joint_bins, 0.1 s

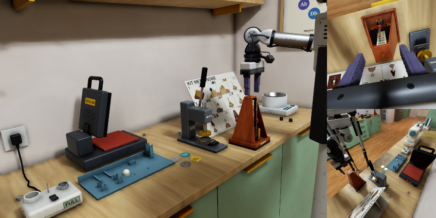R joints 61 100 -75 110 -75 100 -156, 687 -39 235, 0 1 -100, -46 89 1, 64. Torso joints 634. Camera -248 562 446, 95 -22 -24, -24 -97 -7

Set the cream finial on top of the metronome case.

128 128 128 128 128 128 128 148 128
